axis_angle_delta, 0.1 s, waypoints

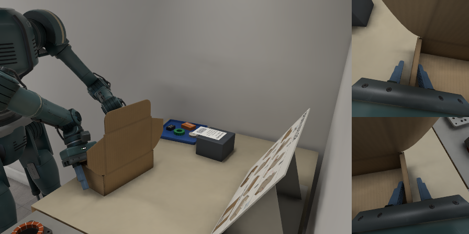R 440 -140 874, 49 -31 -81, -36 -92 14, 34. L 525 67 877, 60 -12 -79, -36 -92 -13, 34. Base. Camera 896 -819 1408, -25 89 -37, 96 28 3

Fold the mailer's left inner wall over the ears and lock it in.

right position: 0.3 0.3 0.6; rotation: 0.78 -0.63 -0.08 7.5
left position: -0.1 -0.4 0.6; rotation: -0.98 0.19 0.00 7.6
base: 0.0 0.0 0.0
